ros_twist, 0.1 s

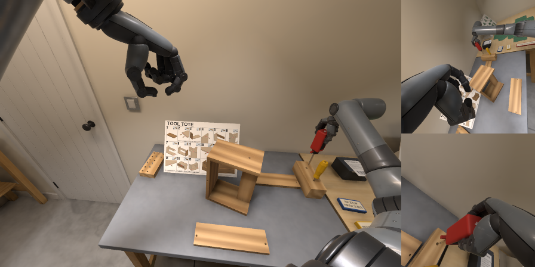R 361 -820 275, -4 -6 -100, 80 -60 0, 37, tips 16 20 123, 26 73 124, 6 74 124, -13 42 57. L 424 -116 581, 0 0 -100, -17 98 0, 5, tips 17 -32 107, 25 -61 109, 6 -44 74, -13 -40 66. Base. Head -29 34. Camera 128 -44 687, 73 -40 -56, -48 -88 0

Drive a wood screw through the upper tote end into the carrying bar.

right_twist: {linear: {x: 0.070, y: 0.111, z: 0.096}, angular: {x: 0.00, y: 0.00, z: 0.09}}
right_gripper: {position: 0.023}
right_thumb: {thumb_x: 0.000, thumb_y: 0.000, thumb_z: 0.000}
right_index: {index_x: 0.000, index_y: 0.000, index_z: 0.000}
right_middle: {middle_x: 0.000, middle_y: 0.000, middle_z: 0.000}
right_ring: {ring_x: 0.000, ring_y: 0.000, ring_z: 0.000}
left_twist: {linear: {x: 0.000, y: 0.000, z: 0.000}, angular: {x: 0.00, y: 0.00, z: 0.00}}
left_gripper: {position: 0.005}
left_thumb: {thumb_x: 0.000, thumb_y: 0.000, thumb_z: 0.000}
left_index: {index_x: 0.000, index_y: 0.000, index_z: 0.000}
left_middle: {middle_x: 0.000, middle_y: 0.000, middle_z: 0.000}
left_ring: {ring_x: 0.000, ring_y: 0.000, ring_z: 0.000}
cmd_vel: {linear: {x: 0.000, y: 0.000}, angular: {z: 0.00}}
head: {pan: 0.00, tilt: 0.00}
